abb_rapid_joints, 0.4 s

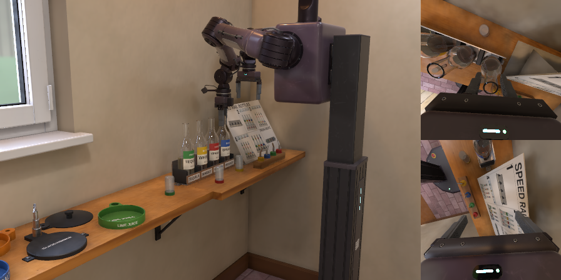R joints 136 55 -134 109 -78 21 56, 455 -311 313, 0 0 -100, 98 -17 0, 110. L joints 106 -14 -119 69 -64 25 11, 478 -115 208, 1 1 -100, 26 -96 0, 43. Torso joints 800. Base. Camera -502 1476 496, 54 -82 -19, -84 -55 0
T_ROB_R: MoveAbsJ [135.8,55.4,-134.2,109.2,-77.6,21.1,56.4], vmax, fine, tool0;
T_ROB_R: g_MoveTo 110.0;
T_ROB_L: MoveAbsJ [106.2,-14.4,-119.0,69.5,-64.0,25.2,11.0], vmax, fine, tool0;
T_ROB_L: g_MoveTo 42.6;
Set_torso [799.9];
Set_base [0.0,0.0,0.0];

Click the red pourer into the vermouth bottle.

T_ROB_R: MoveAbsJ [135.6,57.6,-134.9,110.7,-77.5,19.4,57.4], vmax, fine, tool0;
T_ROB_R: g_MoveTo 70.0;
T_ROB_L: MoveAbsJ [107.7,-14.2,-117.9,70.1,-65.1,26.1,11.1], vmax, fine, tool0;
T_ROB_L: g_MoveTo 47.6;
Set_base [0.1,0.0,0.0];
